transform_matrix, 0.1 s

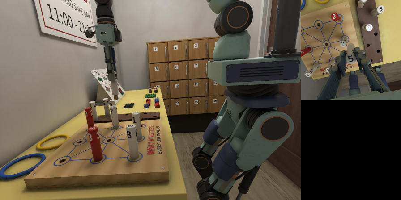R 502 111 218, 1 0 -100, 17 -99 0, 25. Base. Camera 232 685 255, 20 -95 -24, -98 -19 -8
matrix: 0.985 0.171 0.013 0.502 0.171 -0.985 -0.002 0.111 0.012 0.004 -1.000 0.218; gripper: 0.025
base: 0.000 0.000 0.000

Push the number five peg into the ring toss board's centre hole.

matrix: 0.985 0.172 0.013 0.497 0.172 -0.985 0.002 0.161 0.013 0.000 -1.000 0.216; gripper: 0.000
